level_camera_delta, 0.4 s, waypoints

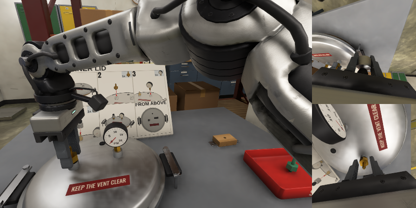R -191 231 284, 0 100 0, 9 0 -100, 34. L -341 212 145, 12 87 49, -97 0 23, 33. Base. Head -15 21. Camera 333, 0 35 94, 100 0 0

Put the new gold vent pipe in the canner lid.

R500498501500420500500 L500500500500500500467 B500500500
